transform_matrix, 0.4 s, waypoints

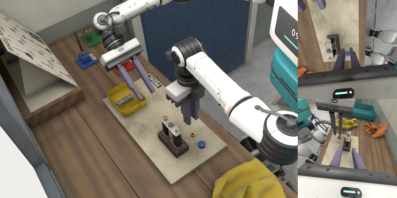R 555 -123 154, -25 75 -62, 95 33 0, 36. L 447 -13 107, 0 0 -100, -93 -37 0, 18. Camera 635 570 876, -8 -67 -73, -95 27 -14
right matrix: -0.203 0.945 -0.254 0.555 0.581 0.326 0.746 -0.123 0.788 0.004 -0.616 0.154; gripper: 0.036
left matrix: 0.374 -0.928 0.005 0.447 -0.928 -0.374 -0.005 -0.013 0.006 -0.003 -1.000 0.107; gripper: 0.018

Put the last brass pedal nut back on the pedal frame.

left matrix: 0.746 -0.666 -0.001 0.447 -0.666 -0.746 0.002 -0.012 -0.002 -0.001 -1.000 0.060
